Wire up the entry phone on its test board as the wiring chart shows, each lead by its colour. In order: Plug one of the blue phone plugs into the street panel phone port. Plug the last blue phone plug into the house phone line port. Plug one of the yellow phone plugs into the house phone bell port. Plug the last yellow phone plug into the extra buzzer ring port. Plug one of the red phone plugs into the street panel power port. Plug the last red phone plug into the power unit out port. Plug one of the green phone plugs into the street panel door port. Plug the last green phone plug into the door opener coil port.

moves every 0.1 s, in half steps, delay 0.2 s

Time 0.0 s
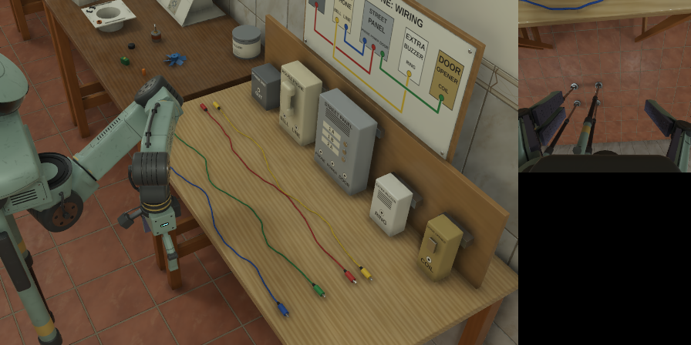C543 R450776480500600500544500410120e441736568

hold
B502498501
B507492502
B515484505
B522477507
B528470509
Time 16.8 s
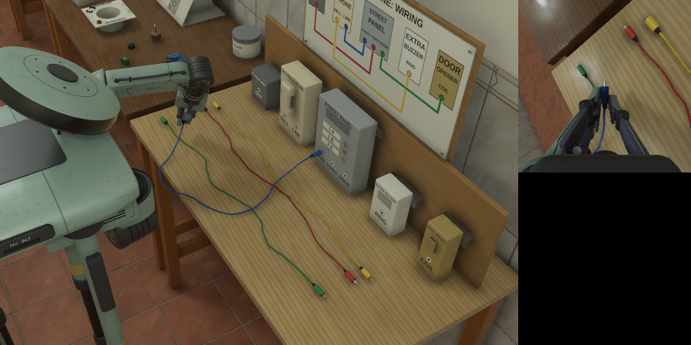C543 R458793619475588540592534483013e383741573

R615498466505548516500e587510542
R615496466505548516500
R615496466505550516500
R620496466503550515500
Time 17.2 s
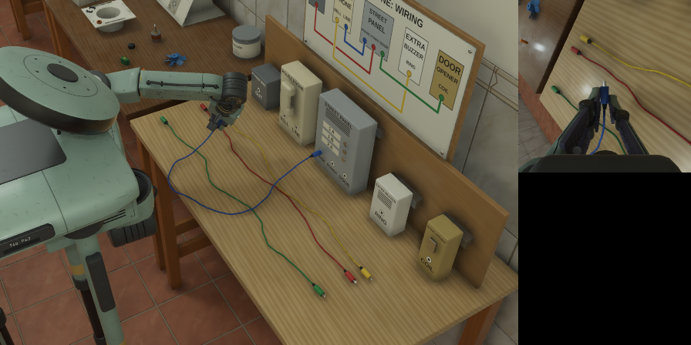C543 R480792613479584550578545457013e403741582

R617496467506550515500e591488510
R608498471504546514500e583488503
R595500478503538511500e575496501
R575506494503524506500e559504501
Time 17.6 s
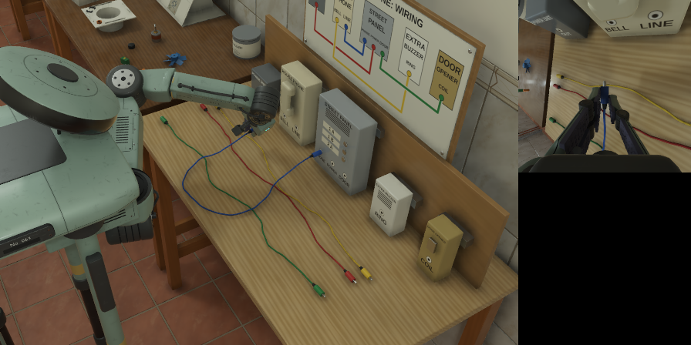C543 R508791605490580559549555433013e423739585

R558512507503514504500e547508501
R543514517e535512503
R535514520e529512502
R520508513
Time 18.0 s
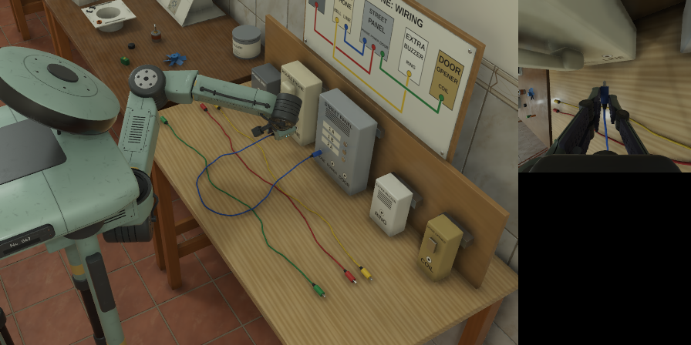C543 R519794606493579560541558429013e434740585

hold
hold
hold
hold
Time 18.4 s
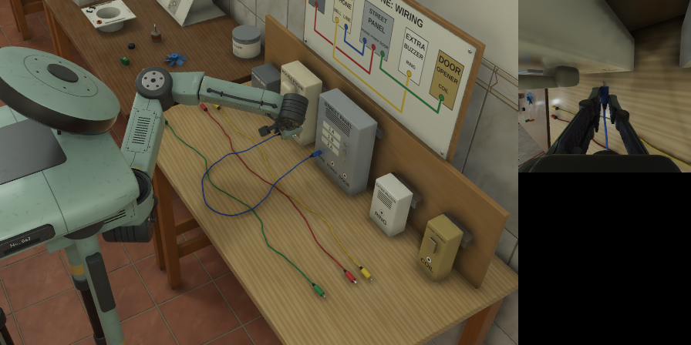C543 R522795608493579561541558429013e436741585

hold
R509500505
R517500510
R519500511
R514500508500502500500
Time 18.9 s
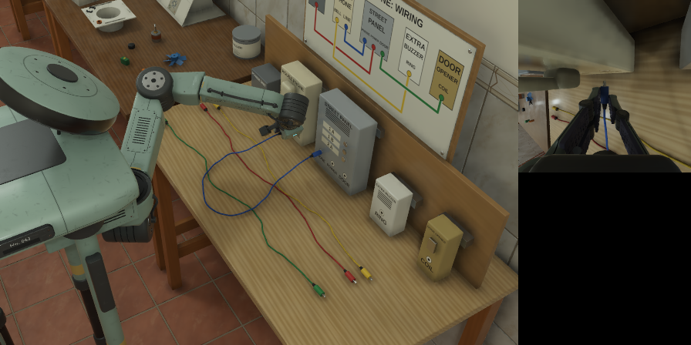C543 R524795609493579560541557429013e438742585

R511500509
R512500507
R512500507
R514502508
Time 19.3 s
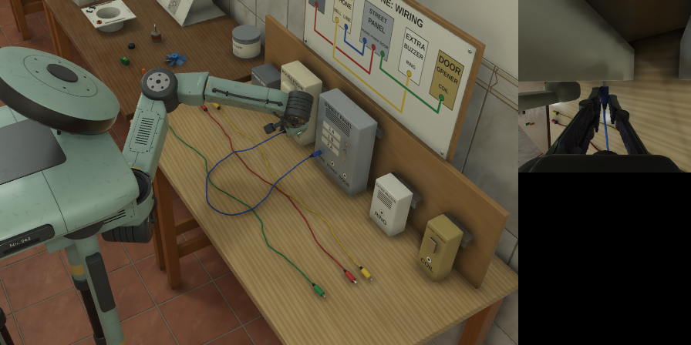C543 R526794611493579560541557429013e440743585

R516502509
R517502510
R516502509
hold
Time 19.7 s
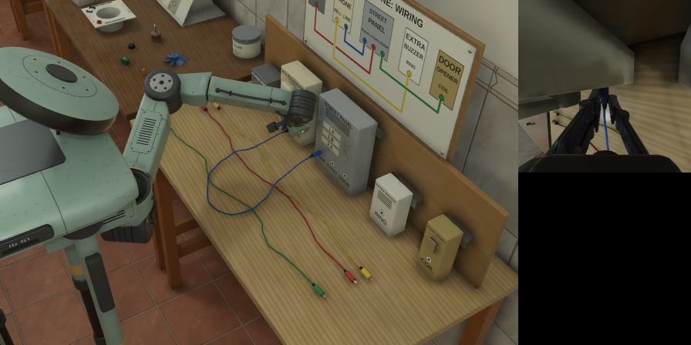C543 R528794612492580560541557429013e443743585

R507502504
R502502501
R500502500
R498500499
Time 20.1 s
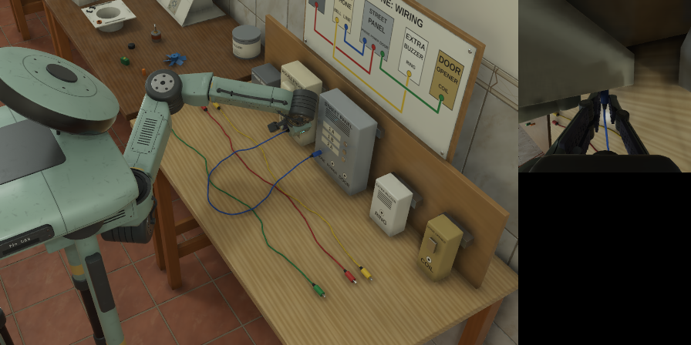C543 R528794612493579560541558429013e442743585

R498500499
hold
hold
R498500499500500500517
hold
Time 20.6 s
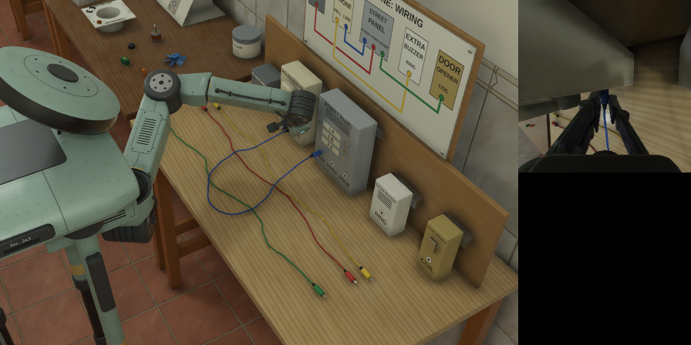C543 R528795612494579561541557429013e442743585

R498500499
hold
hold
hold
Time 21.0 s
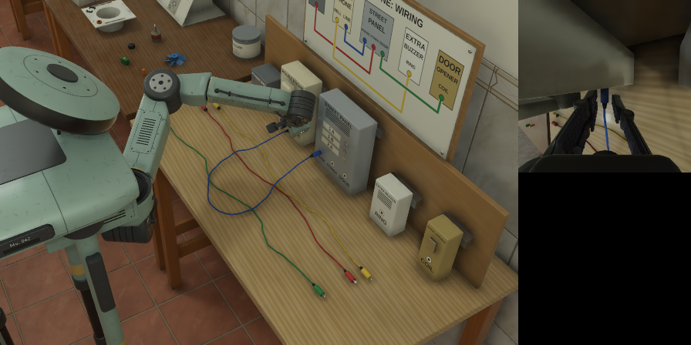C543 R528795611494579560540557429029e441743585

R492492493500498500500e495488497
R480478478e485478494
R464472482497488496500e475480495
R448478507497470489500
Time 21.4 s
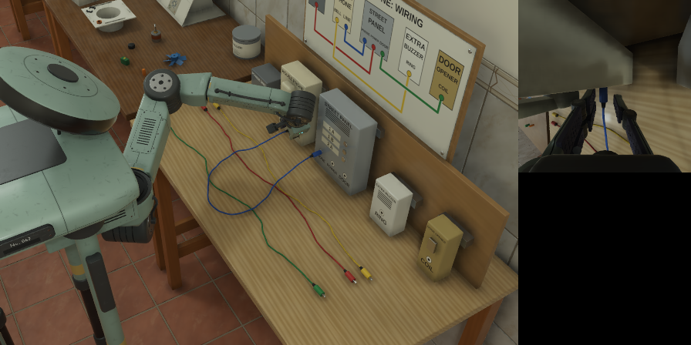C543 R527794610494580560541557429029e440741585

R439486539496456486500
R441494552495452484500
R445500557495450484500e469508506
R443500557495448484500e470506504
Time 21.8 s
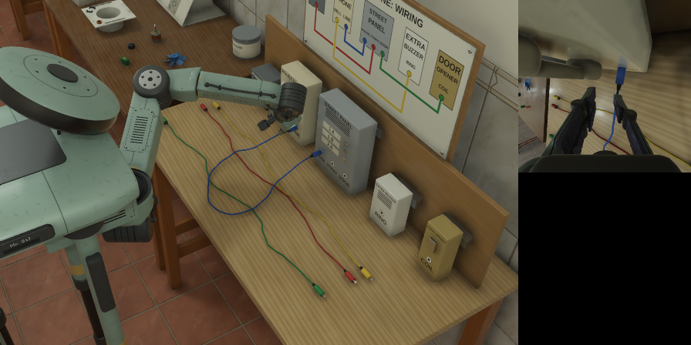C543 R515789613487582556561551439030e433741585

R444500556495450484500e472510505
R445500557495452484500e472514505
R444500558495452484500e474516506
R444500558496450482500e475512504
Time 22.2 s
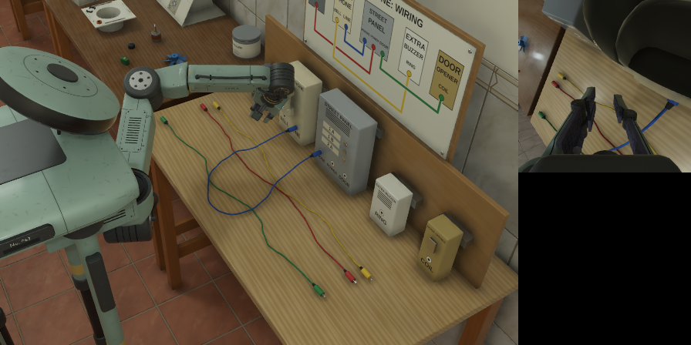C543 R503790625478586546585540466030e426743586

R445500557496452482500e477510503
R445500557495452484500e482512504
R445502557495450484500e485512503
R445504557495450484500
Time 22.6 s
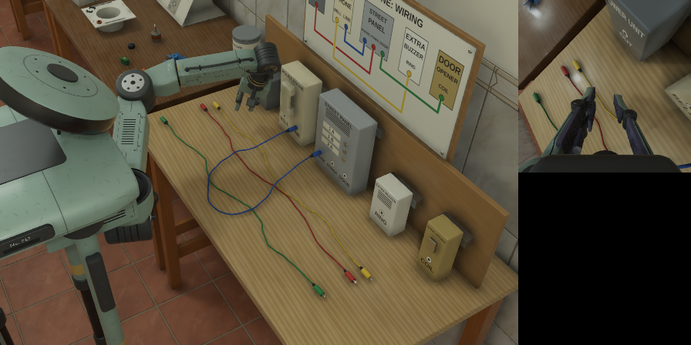C543 R491790638475591534596527498030e422746587

R447510553495452484500
R451520551497454485500
R460524542498460487500
R472522530499472490500
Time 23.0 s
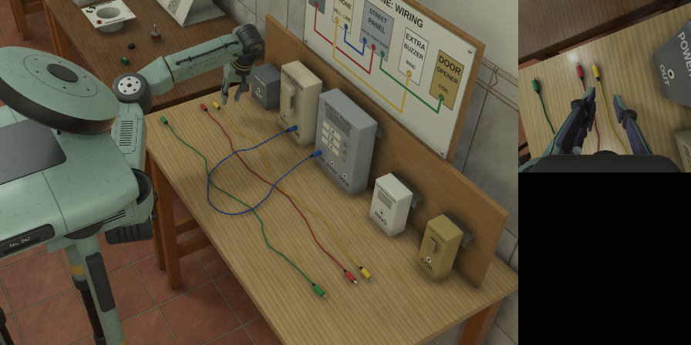C543 R480791650476595521593516533030e419750588

R484514516501484494500
R493506508
R499500502500498500500
hold
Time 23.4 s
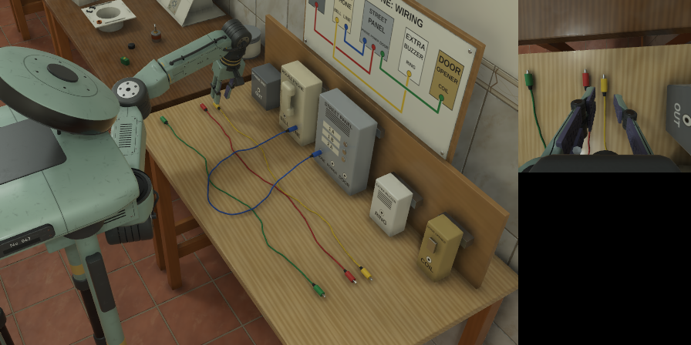C543 R474795655479597516586511549030e418753589

hold
R499514502500500500492
R495526504500498500500
R493532505500496500500e493506501
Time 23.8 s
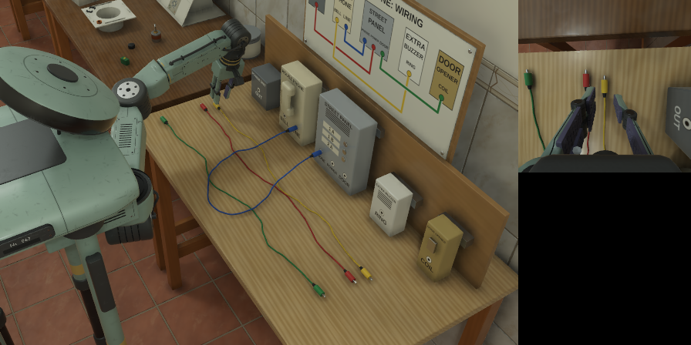C543 R474795655479597515586511550030e419754589

R493530505500496500500e493508501
R494526503
R495524504
R496520503
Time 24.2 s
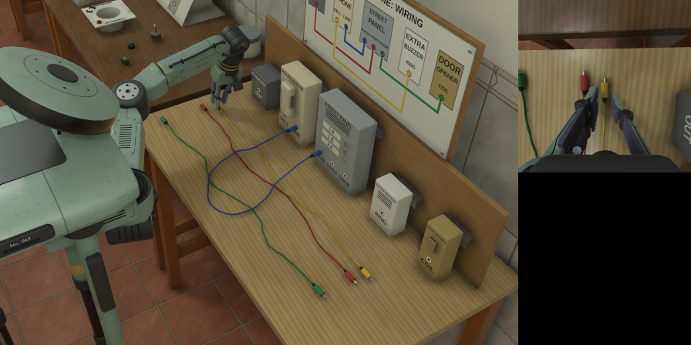C543 R473802656479597515585511552022e417756590

R496516503
R497510501
hold
hold
